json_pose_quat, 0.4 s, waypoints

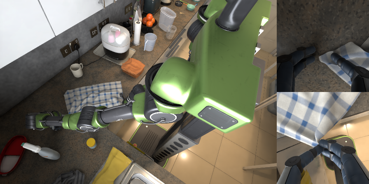R 329 96 952, 26 0 -97, -20 -98 -5, 0, tips 0 -6 144, 12 1 145, -12 4 147. L 621 432 929, 0 0 -100, -3 -100 0, 32, tips 0 26 145, 12 -24 147, -12 -24 147. Base. Camera 63 467 1903, 23 -49 -84, -84 -53 9
{"right": {"position": [0.329, 0.096, 0.952], "rotation": [0.013, -0.986, 0.104, -0.131], "gripper": 0.000, "thumb": [0.000, -0.006, 0.144], "index": [0.012, 0.001, 0.145], "middle": [-0.012, 0.004, 0.147]}, "left": {"position": [0.621, 0.432, 0.929], "rotation": [0.001, -1.000, 0.015, 0.001], "gripper": 0.032, "thumb": [0.000, 0.026, 0.145], "index": [0.012, -0.024, 0.147], "middle": [-0.012, -0.024, 0.147]}, "base": [0.000, 0.000, 0.000]}

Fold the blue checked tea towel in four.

{"right": {"thumb": [0.000, 0.020, 0.127], "index": [0.012, -0.018, 0.134], "middle": [-0.012, -0.020, 0.133]}, "left": {"position": [0.617, 0.431, 0.929], "gripper": 0.033, "thumb": [0.000, 0.026, 0.146]}}
